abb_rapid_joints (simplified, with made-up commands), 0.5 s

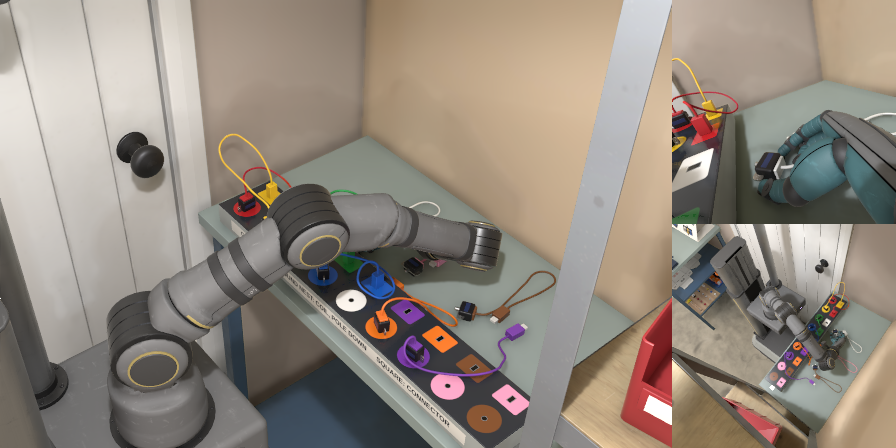R joints 23 49 11 75 50 92 -57, 475 56 872, -67 56 -50, 64 77 0, 19, tips 13 17 105, 13 62 105, 6 36 62. Torso joints 432. Base. Camera -251 -778 1838, 48 59 -65, 78 -62 1
MoveAbsJ [23.0,49.4,11.2,75.1,50.0,92.0,-57.2], v10, fine, tool0;
g_MoveTo 19.5;
Set_thumb [12.7,17.1,104.6];
Set_index [12.9,62.0,105.1];
Set_middle [5.5,36.3,62.4];
Set_torso [431.7];
Set_base [0.0,0.0,0.0];

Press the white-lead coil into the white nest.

MoveAbsJ [23.0,49.5,11.2,75.1,50.0,91.9,-57.3], v10, fine, tool0;
g_MoveTo 10.3;
Set_thumb [12.8,24.7,104.6];
Set_index [12.9,56.5,105.1];
Set_middle [4.7,36.3,62.0];
Set_base [0.0,-0.2,0.0];
